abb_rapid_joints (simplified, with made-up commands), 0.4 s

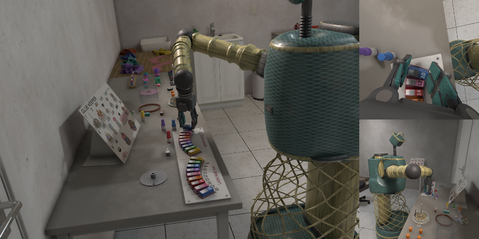R joints 112 55 67 136 97 90 -157, 497 -222 853, -6 -21 -98, -82 57 -7, 47. Torso joints 518. Base. Camera 790 1151 1449, -17 -91 -38, -97 22 -9
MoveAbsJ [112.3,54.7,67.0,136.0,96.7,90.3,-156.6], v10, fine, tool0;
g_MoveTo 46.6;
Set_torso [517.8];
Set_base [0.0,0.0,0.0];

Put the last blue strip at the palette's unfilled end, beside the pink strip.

MoveAbsJ [112.0,54.6,66.8,135.8,96.3,90.1,-156.9], v10, fine, tool0;
g_MoveTo 42.8;
